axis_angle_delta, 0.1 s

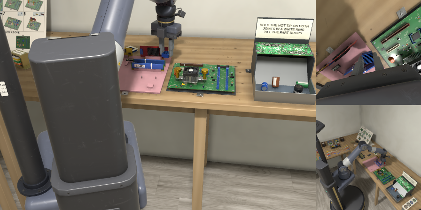R 551 -288 868, 0 0 -100, -65 -76 0, 29. Base. Camera -712 -55 1469, 82 -12 -55, -17 -98 -3

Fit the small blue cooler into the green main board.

position: -3.5 -4.6 0.1; rotation: -0.01 0.01 -1.00 24.4; gripper: 1.8
base: 0.0 0.0 0.0
